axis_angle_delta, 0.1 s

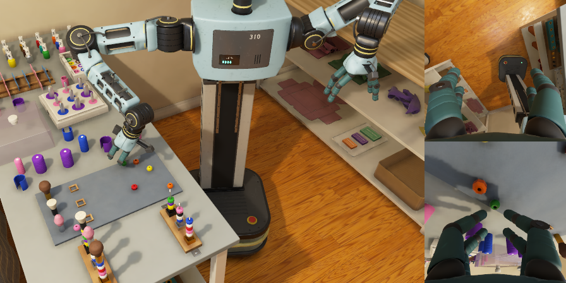R 280 -422 52, -18 -39 -90, 91 -41 0, 26, tips 18 -21 131, 19 22 131, -19 22 131, -19 -22 131. L 385 276 361, 0 0 -100, 0 -100 0, 112, tips 19 66 131, 19 -66 131, -19 -66 131, -19 66 131. Base. Camera 1333 -246 1076, -73 10 -68, 10 99 4

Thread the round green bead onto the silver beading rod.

right position: 0.0 0.0 -1.1; gripper: 2.7; thumb: 0.0 0.0 0.0; index: 0.0 0.0 0.0; middle: 0.0 0.0 0.0; ring: 0.0 0.1 0.0
left position: 0.0 0.0 0.0; rotation: -0.28 -0.96 0.03 0.1
base: 0.0 0.0 0.0
